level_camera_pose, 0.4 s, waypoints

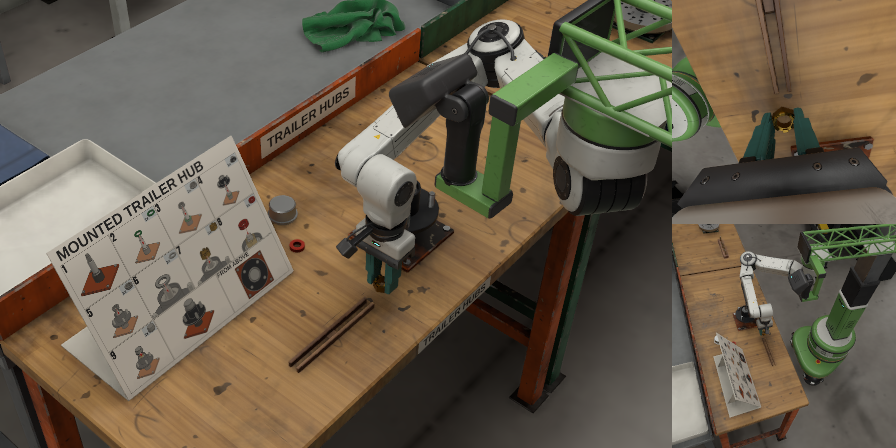R 89 1238 1203, 0 100 0, -77 0 64, 29. Base. Camera 1280, 0 68 74, 100 0 0
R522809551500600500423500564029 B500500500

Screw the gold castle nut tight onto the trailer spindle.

R524799556500600500404500526020
